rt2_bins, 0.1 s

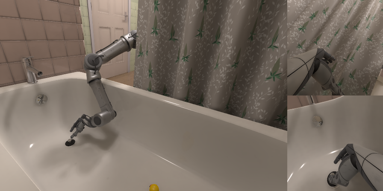R 526 -591 195, 32 -67 -67, -90 -43 0, 27, tips 13 19 134, 16 78 136, 7 48 73, -11 44 66. L 327 86 355, 6 -98 -18, -91 2 -41, 104, tips 9 10 133, 25 -112 135, 7 -113 135, -11 -113 131. Camera 1201 -202 766, -91 4 -41, 2 100 5

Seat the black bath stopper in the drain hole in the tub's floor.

0 127 131 139 128 128 128 155 128 126 128 128 130 128 128 128 130 128 128 128 128 128 128 128 128 128 0 128 128 128 128 128 128 128 128 128 128 128 128
